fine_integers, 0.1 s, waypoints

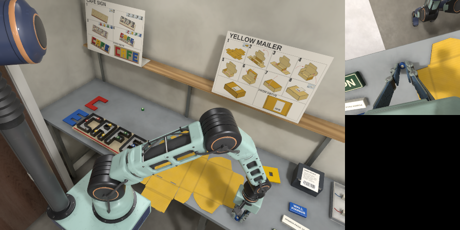R 339 -398 804, -1 0 -100, -1 100 0, 19. Base. Camera -203 -332 1760, 66 36 -66, 52 -85 5
33932,-39759,80355,115,-31357,-58,1876,0,0,0

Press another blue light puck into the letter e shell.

33885,-38900,81755,97,-31426,83,885,-22,51,0
